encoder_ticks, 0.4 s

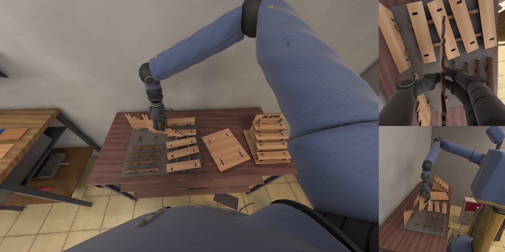R joints 104 4 -117 102 -60 12 22, 646 144 163, -6 2 -100, -96 26 7, 0, tips 0 -12 176, 15 11 178, -15 11 178. Torso joints 809. Camera 135 -7 799, 62 -3 -78, -5 -100 0
3235,2097,713,3213,1366,2180,2301,0,0,-12,176,15,11,178,-15,11,178,809

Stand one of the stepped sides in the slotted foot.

3240,2223,698,3315,1365,2136,2400,0,0,11,164,15,-7,169,-15,-7,169,810
